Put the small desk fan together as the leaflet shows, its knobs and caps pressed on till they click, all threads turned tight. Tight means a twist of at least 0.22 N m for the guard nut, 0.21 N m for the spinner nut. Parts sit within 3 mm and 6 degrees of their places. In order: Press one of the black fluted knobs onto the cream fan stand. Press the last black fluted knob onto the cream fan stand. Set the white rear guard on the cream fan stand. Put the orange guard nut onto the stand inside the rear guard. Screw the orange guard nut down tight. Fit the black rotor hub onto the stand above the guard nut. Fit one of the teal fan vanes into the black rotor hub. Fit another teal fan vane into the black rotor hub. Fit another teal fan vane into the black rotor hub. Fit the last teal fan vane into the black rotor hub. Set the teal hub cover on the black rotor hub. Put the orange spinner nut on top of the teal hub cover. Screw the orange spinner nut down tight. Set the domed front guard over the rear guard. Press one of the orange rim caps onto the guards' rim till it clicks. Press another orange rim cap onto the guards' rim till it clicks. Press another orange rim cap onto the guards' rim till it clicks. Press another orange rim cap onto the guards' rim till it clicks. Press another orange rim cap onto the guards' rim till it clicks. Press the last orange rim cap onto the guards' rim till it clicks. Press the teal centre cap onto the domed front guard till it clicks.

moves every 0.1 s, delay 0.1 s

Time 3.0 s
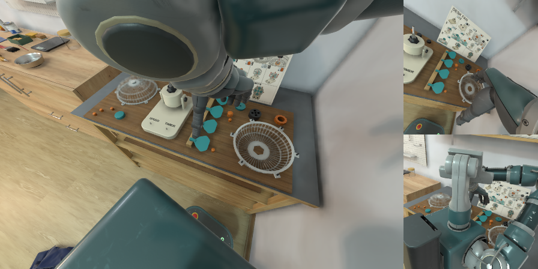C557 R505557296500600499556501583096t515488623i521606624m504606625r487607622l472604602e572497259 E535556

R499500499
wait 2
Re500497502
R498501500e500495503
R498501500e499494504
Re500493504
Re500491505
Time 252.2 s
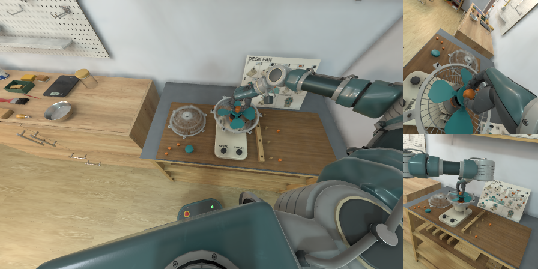C561 R542631356501600499410501543020t515528624i523561625m507565626r490540560l479540555e612555286 E486560

R501499499501532500500r500501497l500501498
R501499498501531500500
R501500498500531499500
R501500498500533499500r499501499l500501498
R501500498501535499500
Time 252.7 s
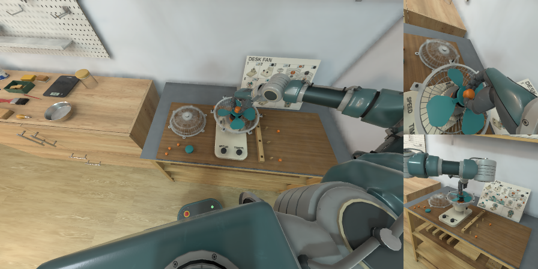C562 R542631356500600499449501586020t515529624i523562625m507565626r490541557l479541552e614556283 E486560

R501500498501537499500
R501500498500543499500i499491497r500501499e487502522
R501500498500550499500
R501499498500554499500e473504537
R501499497500556499500
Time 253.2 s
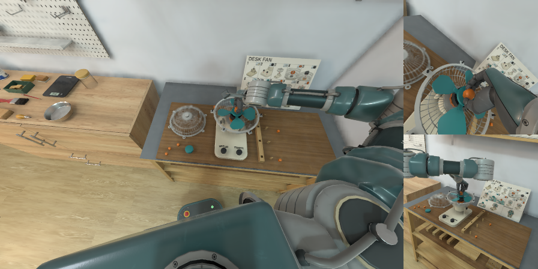C562 R542631356499600500525500597019t516529623i524562625m507565626r490542556l478541551e605557296 E486560

R501499497500556499500e463503539
R501499497500552498500
R500499496500533498500
hold
R500499495499502499500
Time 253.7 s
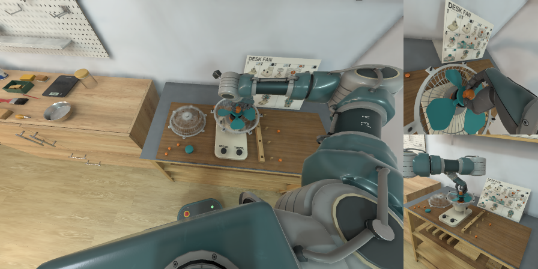C562 R543631356500600501587500549020t516528624i524561625m507564626r490543556l478541551e593559308 E486560

hold
Rt499510497i499494498m499492497
R499498496t499503499i499498499m500497499
Rt500499500i500501500m500501500
Rt500498500i500501500m500501500
R500499497500496500500t499498500i500501500m500502500
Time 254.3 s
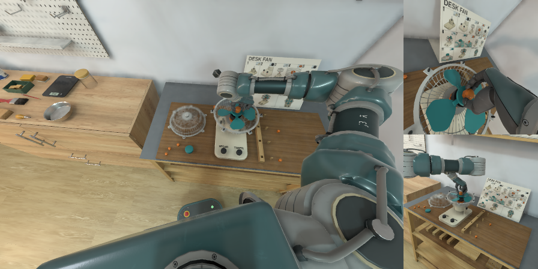C562 R542631356500600500588500548023t518527624i525564626m507566626r490542556l478541551e592559308 E486560

R500500498500477500500t499498500i500501500m500502500
R499500499500456500500t499494500i499506499m500507499r500499501l500499501
R499499498500446499500i499509499r500497503e535491466
R499499498500444499500t499496500i499509499r500498506l500499504
R498499498500444500500i499504500m499501500l501499504
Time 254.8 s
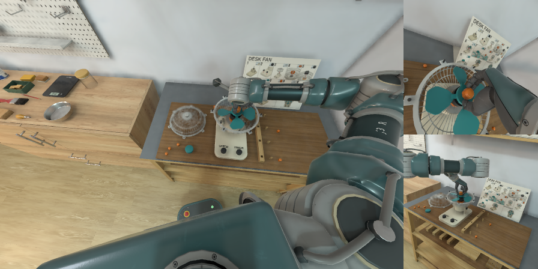C561 R542630356500600500542500591036t516521624i524572625m507573625r490540558l478541552e605556296 E486560

R499499499500445500500l501499506
R500499499500452500500t499500501i500498501r500500502e518494473
R499499499501460500500r500500502l500499504
R499499499501464501500r500500502l500500502
R500499499500467501500r500500502
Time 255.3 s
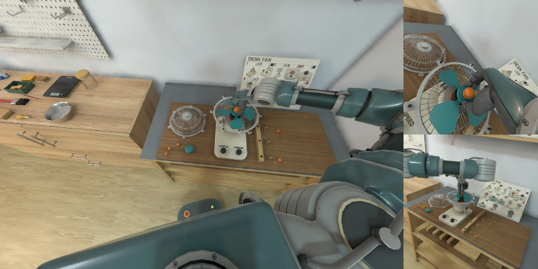C561 R542631356501600499458501591037t515521625i524573626m506573625r490540563l478539559e613555284 E486560

R500498499501469501500r500500502
R500498499501470500500
R500499499500470500500
R499500499500468500500
R498499499500465500500
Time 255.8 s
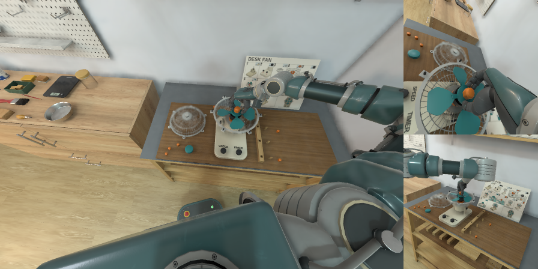C561 R542631356501600500415501553037t515521625i524573626m506573625r490540566l478539559e612555286 E486560

R498499499500463500500
R499499499500456500500
R499499498500449500500
R498499498500445500500e469505538
R499499499500444499500
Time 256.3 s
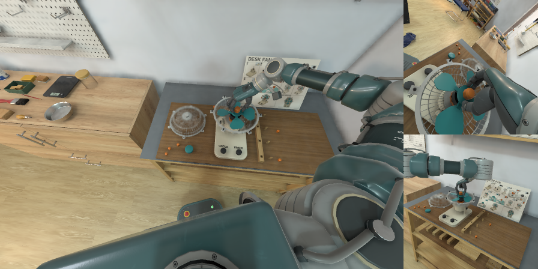C561 R542631356500600500403500476037t515521625i524573626m506573625r490540566l478539559e602558300 E486560

R499498499500444499500
R499499498499444499500e461501532
R500499498499444498500
R500499499500448498500
R500500499500467498500
